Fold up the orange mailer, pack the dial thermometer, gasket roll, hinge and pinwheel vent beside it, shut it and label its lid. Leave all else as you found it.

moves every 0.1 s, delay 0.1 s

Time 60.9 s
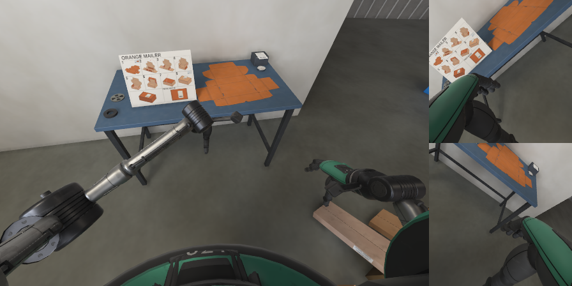C549 R583625314500600499492501600096t515488623i521606624m504606625r487607622l472604602e590584204 L491614357500600500509500400096t515512623i521394624m504394625r487393622l472396602e428582276 E495550

B546495505
B545496505
B545496505
B544495505
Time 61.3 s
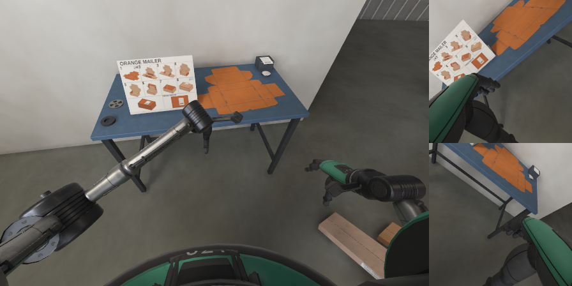C549 R583625314500600499492501600096t515488623i521606624m504606625r487607622l472604602e590584204 L491615357500600500509500400096t515512623i521394624m504394625r487393622l472396602e428582276 E495550

B542495505
B540496505
B538496505
B536496504
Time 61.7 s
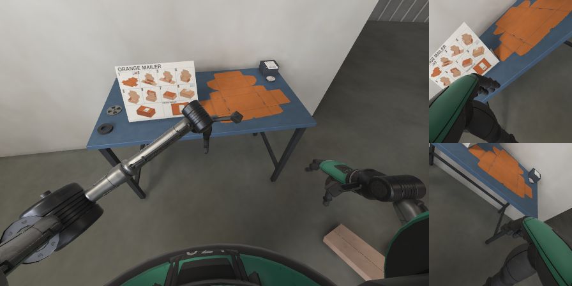C549 R583625314500600499492501600096t515488623i521606624m504606625r487607622l472604602e590584204 L491615357500600500509500400096t515512623i521394624m504394625r487393622l472396602e428582276 E495550

B534497504
B532497504
B530497503
B527497503
